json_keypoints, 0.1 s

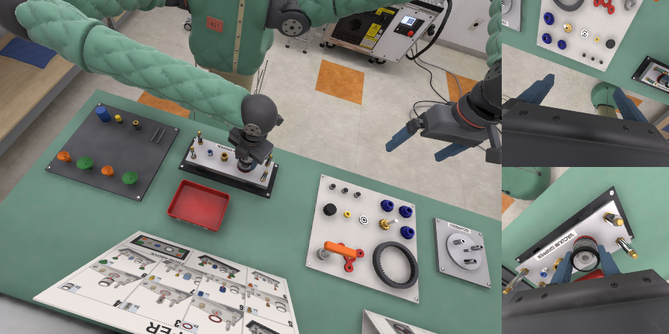R 686 163 74, 0 0 -100, 48 87 0, 45. L 688 532 273, 0 0 -100, 0 -100 0, 110. Base. Camera 1011 140 678, -45 6 -89, -14 98 13
{"right": {"points": [685.8, 162.7, 193.7, 670.5, 134.4, 73.6, 702.1, 191.3, 73.8]}, "left": {"points": [688.5, 532.1, 392.5, 688.3, 466.9, 272.6, 688.2, 596.9, 272.4]}, "base": [0.0, 0.0, 0.000]}

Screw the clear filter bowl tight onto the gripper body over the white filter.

{"right": {"points": [684.0, 163.5, 195.3, 662.2, 148.8, 75.3, 706.6, 177.6, 75.4]}, "left": {"points": [688.5, 532.1, 392.6, 688.3, 467.1, 272.6, 688.2, 597.1, 272.5]}}
